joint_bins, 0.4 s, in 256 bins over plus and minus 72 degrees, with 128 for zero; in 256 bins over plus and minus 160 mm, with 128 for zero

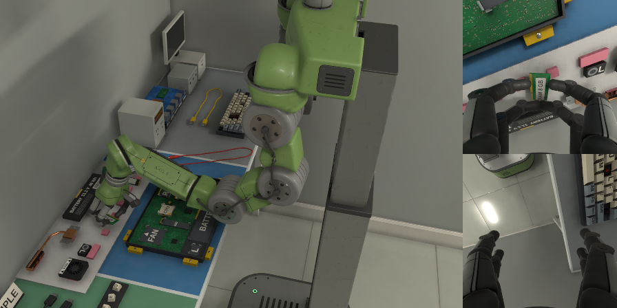R joints 82 -15 78 48 122 145 56, 139 -613 110, 0 0 -100, 96 -26 0, 126, tips 18 -74 147, 18 74 147, -18 74 147, -18 -74 147. L joints -6 -12 48 73 32 -114 -69, 543 170 37, 28 6 -96, 34 93 16, 23, tips 18 19 131, 18 -20 131, -18 -6 130, -18 6 130. Torso joints 706. Base. Camera -48 1121 1109, 18 -77 -62, -97 -25 2

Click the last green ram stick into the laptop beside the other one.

128 128 128 128 128 128 128 255 128 128 128 128 128 128 128 128 128 128 128 128 111 121 141 124 122 115 194 17 128 128 128 128 127 128 128 128 128 128 128 128 128 128 128 128
